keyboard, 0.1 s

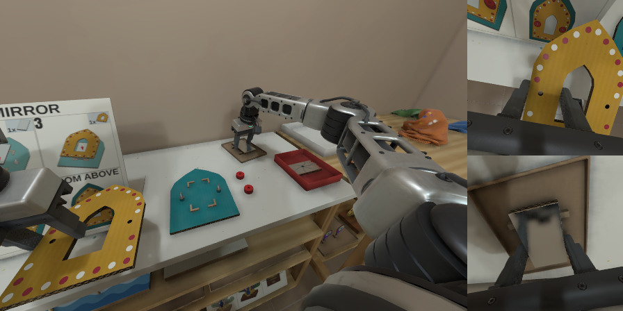R 38 313 603, -14 97 22, -85 0 -52, 55. L -271 227 137, -8 97 24, 95 0 32, 46. Base. Head -37 32. Camera 341, 0 53 85, 100 0 0

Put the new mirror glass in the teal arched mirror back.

R> a1 r10 s1 x10 L> x10
